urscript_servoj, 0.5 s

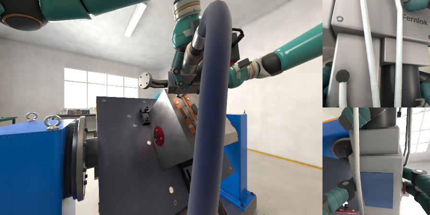R joints 115 64 -114 71 23 60 86, 595 -112 1184, 12 97 -23, 14 21 97, 54, tips 0 -29 146, 12 39 146, -12 45 146. L joints 111 32 -57 86 -99 91 -5, 510 -80 1173, 41 -24 -88, 5 -96 29, 71, tips 0 51 144, 12 -39 146, -12 -35 145. Torso joints 473. Base. Head 3 0. Camera 199 4 1097, 100 5 0, 5 -100 0
servoj([2.0123, 1.1245, -1.9849, 1.2391, 0.3988, 1.0504, 1.5096]) # right
rq_move(145) # right
set_thumb([0.000, -0.029, 0.146]) # right
set_index([0.012, 0.039, 0.146]) # right
set_middle([-0.012, 0.045, 0.146]) # right
servoj([1.9401, 0.5514, -0.9876, 1.5087, -1.7304, 1.5871, -0.0803]) # left
rq_move(112) # left
set_thumb([0.000, 0.051, 0.144]) # left
set_index([0.012, -0.039, 0.146]) # left
set_middle([-0.012, -0.035, 0.145]) # left
set_torso([0.473])
set_base([0.000, 0.000, 0.0000])
set_head([0.0511, -0.0017])

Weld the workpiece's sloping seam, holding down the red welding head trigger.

servoj([1.9818, 1.1000, -1.9764, 1.2067, 0.4062, 1.0550, 1.4955]) # right
rq_move(175) # right
set_thumb([0.000, -0.003, 0.137]) # right
set_index([0.012, 0.015, 0.141]) # right
set_middle([-0.012, 0.028, 0.144]) # right
servoj([1.9361, 0.5487, -0.9955, 1.4940, -1.7351, 1.5861, -0.0909]) # left
rq_move(141) # left
set_thumb([0.000, 0.023, 0.142]) # left
set_index([0.012, -0.016, 0.142]) # left
set_middle([-0.012, -0.015, 0.142]) # left
set_torso([0.474])
